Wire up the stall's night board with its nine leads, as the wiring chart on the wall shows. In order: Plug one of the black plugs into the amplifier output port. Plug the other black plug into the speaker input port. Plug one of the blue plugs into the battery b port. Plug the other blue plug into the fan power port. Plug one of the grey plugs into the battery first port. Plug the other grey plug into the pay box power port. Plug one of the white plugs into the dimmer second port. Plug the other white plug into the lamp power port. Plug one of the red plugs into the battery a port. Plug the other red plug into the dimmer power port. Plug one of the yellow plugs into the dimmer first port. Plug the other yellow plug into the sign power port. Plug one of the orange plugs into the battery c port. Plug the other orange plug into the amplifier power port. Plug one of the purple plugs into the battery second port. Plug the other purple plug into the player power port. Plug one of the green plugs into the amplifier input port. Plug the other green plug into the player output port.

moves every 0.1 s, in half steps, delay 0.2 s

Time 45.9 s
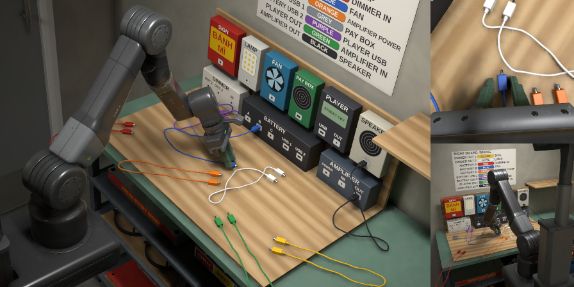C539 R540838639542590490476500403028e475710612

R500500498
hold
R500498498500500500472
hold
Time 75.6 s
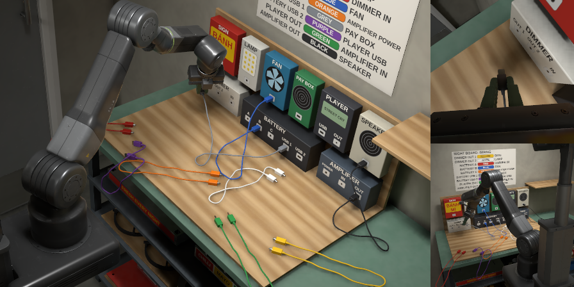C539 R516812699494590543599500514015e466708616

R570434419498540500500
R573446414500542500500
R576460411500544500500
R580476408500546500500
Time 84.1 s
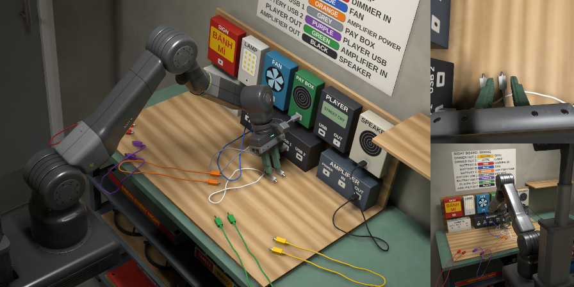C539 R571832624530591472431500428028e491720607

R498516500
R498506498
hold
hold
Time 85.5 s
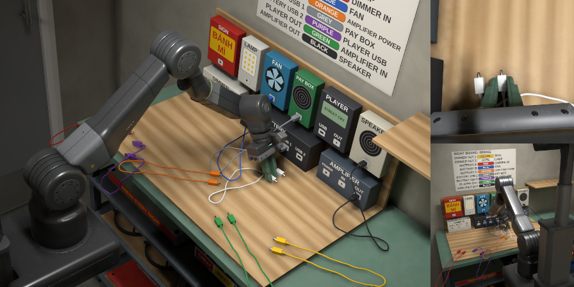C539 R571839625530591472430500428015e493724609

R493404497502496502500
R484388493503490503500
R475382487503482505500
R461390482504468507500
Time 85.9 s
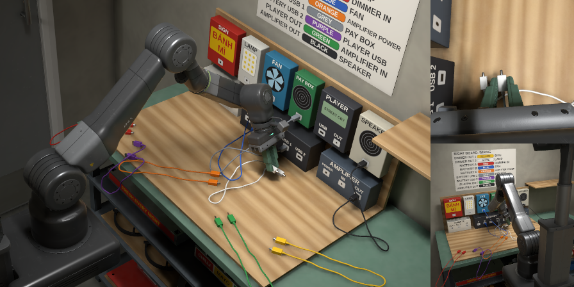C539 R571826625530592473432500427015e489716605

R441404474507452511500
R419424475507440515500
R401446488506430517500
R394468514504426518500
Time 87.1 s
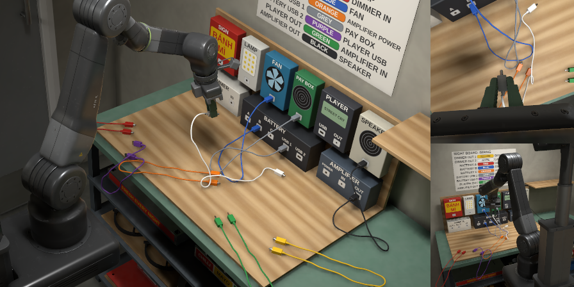C539 R520793644520598508540499408015e451685587

R462538611505476495500
R476548612506482492500
R490556609508488492500
R504564606510494491500
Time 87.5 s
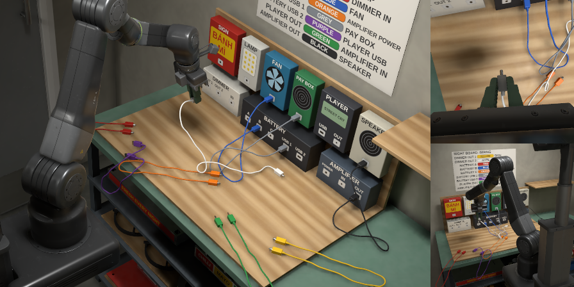C539 R509799668520597514560499420015e449690600

R515568601510498490500
R525568599510500490500
R532568597508500492500
R538562588509502494500
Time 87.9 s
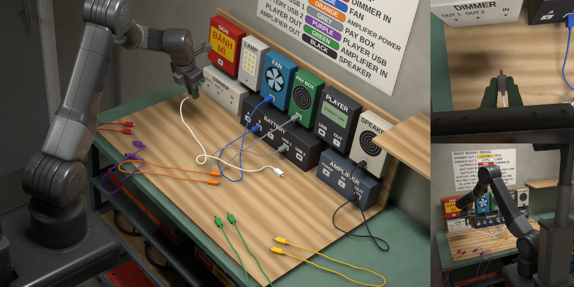C539 R509812691525595521564499424015e452703617

R541554573507502494500
R539540553
R530526532
R518512516
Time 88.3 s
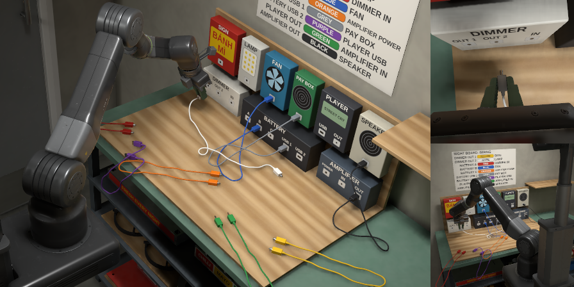C539 R517826711530592525564500423015e457720632

R507504505502500498500
R502500500
hold
hold
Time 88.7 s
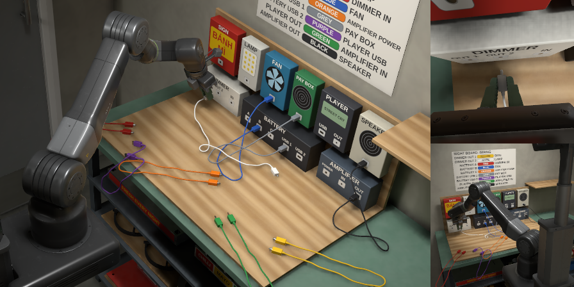C539 R521830716531592526564500423015e459727636

hold
hold
R501498496
hold
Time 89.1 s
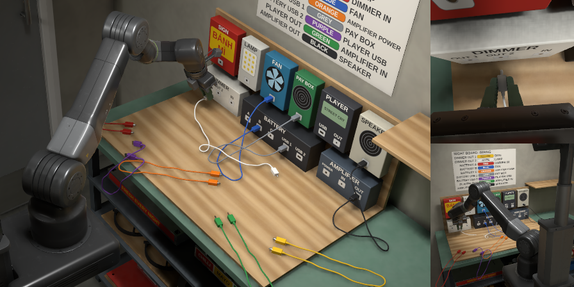C539 R521830716531591526564500423015e459727636

R501496496
hold
hold
hold
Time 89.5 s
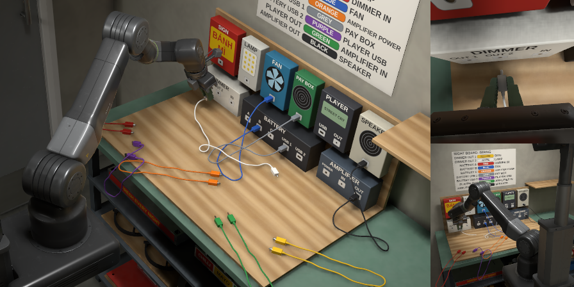C539 R521830716531591526564500423015e459727636

hold
hold
hold
hold
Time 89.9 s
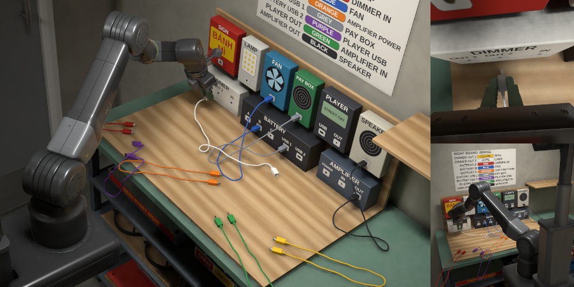C539 R521830716531591526564500423015e459727636

hold
R507498505
R517498513
R517498513
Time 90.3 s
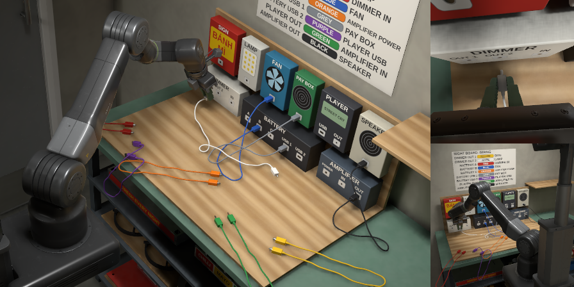C539 R521830716531591526564500423015e459727636

R514498509
R515496511
R519498512
R519498512
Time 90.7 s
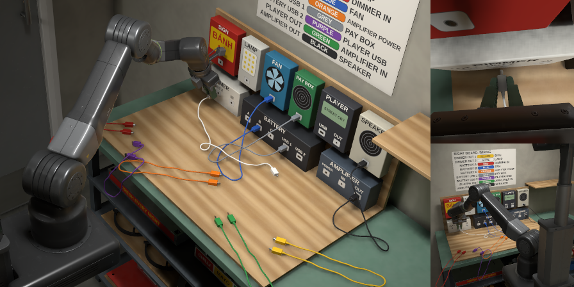C539 R525830719531591526564500423015e461730637

R520500514502500500500
hold
hold
R504498501
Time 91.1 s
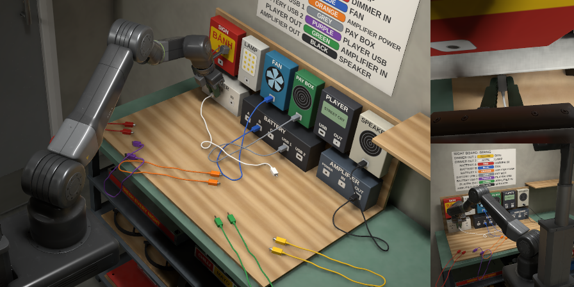C539 R527830721530592525564500423015e463734639

R500498498
R499498496
R499498496
hold
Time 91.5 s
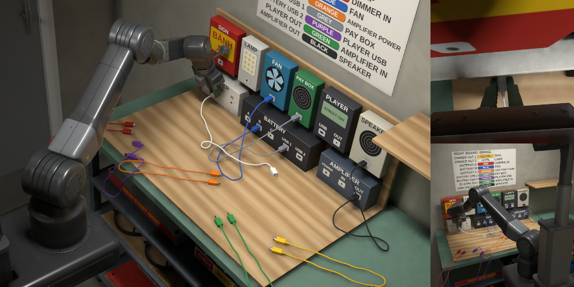C539 R527830721531592526564500423015e463733638

hold
R499498496500500500513
hold
hold
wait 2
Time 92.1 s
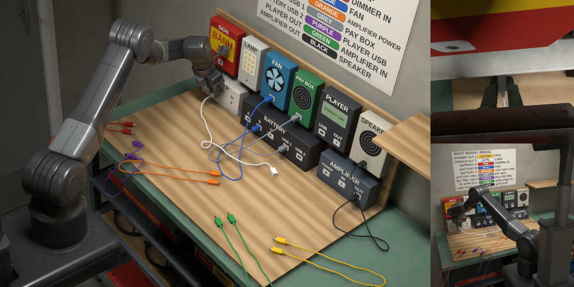C539 R527830721531591526564500423015e462733638

hold
R494490493
R485476481500502500500
R479456460500508500500
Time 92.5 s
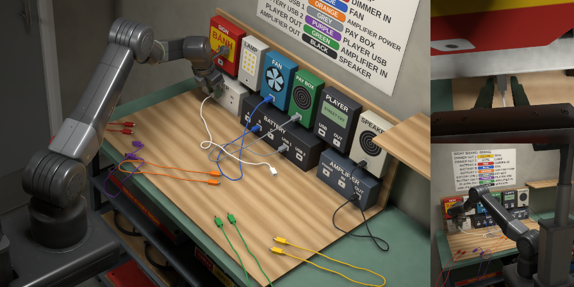C539 R527830721531592526564500423028e462733638

R474438432502516500500
R482428412502524500500
R497428398500534500500
R518432398500542500500
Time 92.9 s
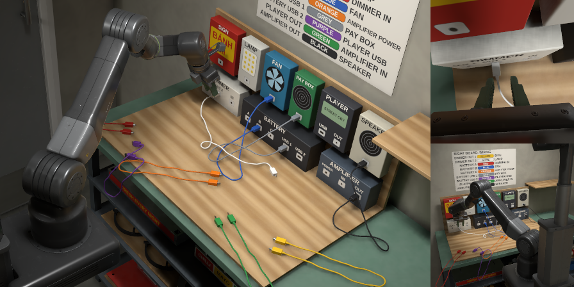C539 R523821712533591524559500419028e459721632

R535430402500544500500
R549428407498546500500
R562428410498550498500
R568440411500552498500
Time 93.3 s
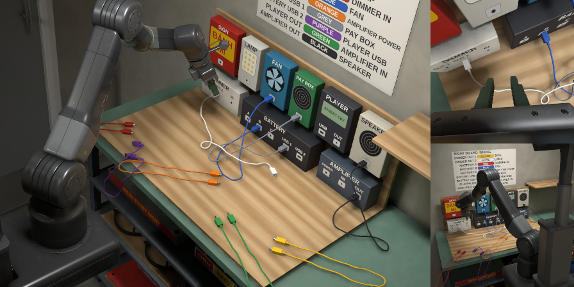C539 R526806691539591515534501406028e456705618

R573454406500554498500
R578472400498558498500
R578490400498560498500
R578510402500558498500
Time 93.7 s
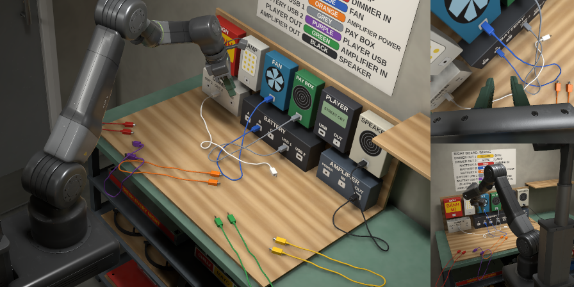C539 R540793671542591499495501400028e460700610

R575526405500556498500
R560546423498546498500
R540564450500530498500
R519562473500516498500
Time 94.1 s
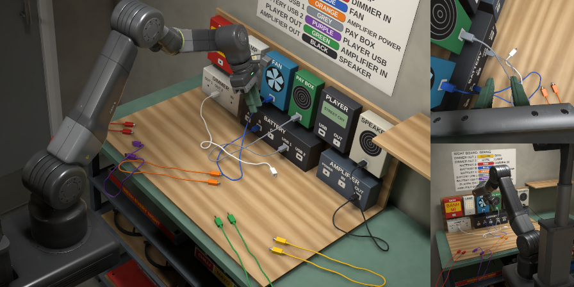C539 R557795649538590480452500412028e471704607

R506546488
R499526496500502500500
R500510498
hold
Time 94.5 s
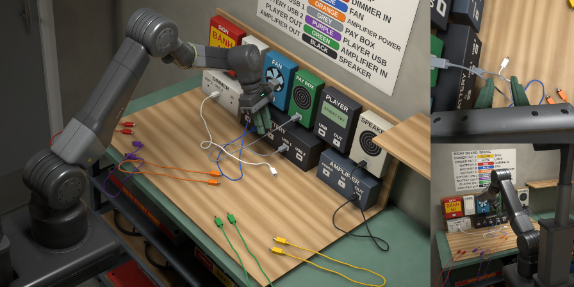C539 R563807642535590474440500420028e478710609

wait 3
R498498498
hold
R498498500
hold
hold
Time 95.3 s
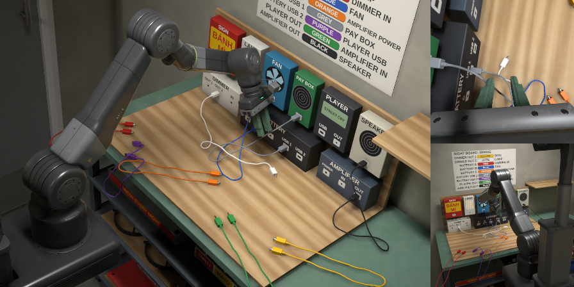C539 R563809642534590474439500421028e479711609

hold
R499480496
R501460494500504500500
R513442483500522500500
R528438471500538500500
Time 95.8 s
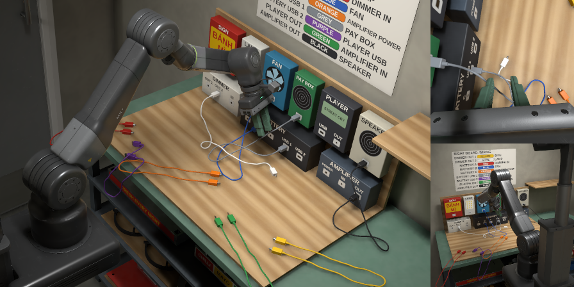C539 R563807642534590474439500421028e479710609

R538476461500550500500
R538524459500554500500
R528566469498540500500
R514588482498522500500
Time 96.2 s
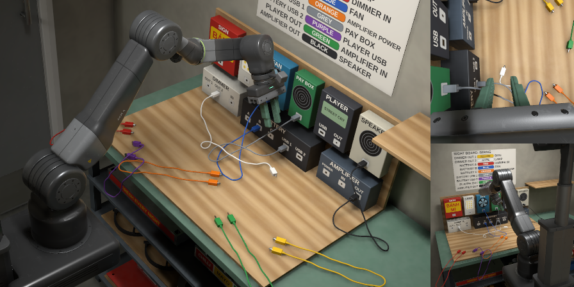C539 R569797637527590466421500439028e482712608

R504586491500510498500
R501574496500504498500
R500552498
R498532498
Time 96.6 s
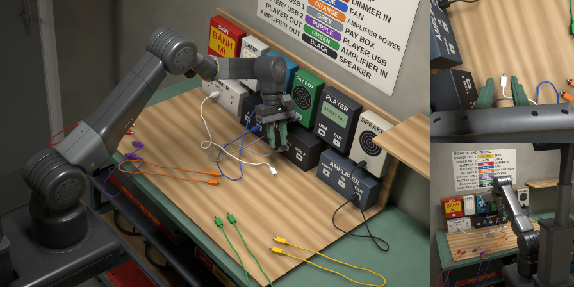C539 R573815632519590460410500457028e491723611

R498514498502500500500
hold
hold
hold
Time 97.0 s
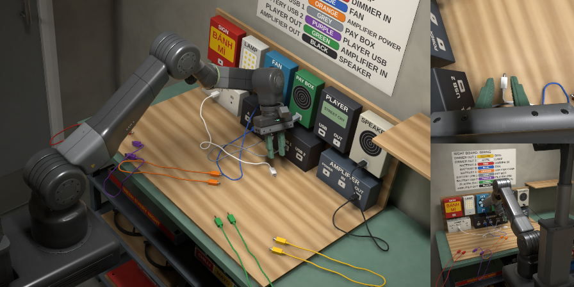C539 R573823632519590461409500458028e493727612

R498510498500502502500
R496524499502504502500
R496540501502506502500
R496548501502506502500
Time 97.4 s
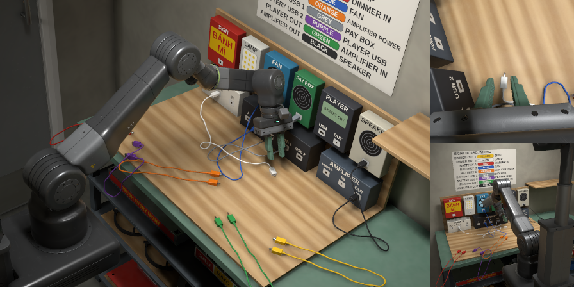C539 R573825632518590461409500459028e493728612

R498548498502504502500
R498542498502504502500
R498530498
R498518498
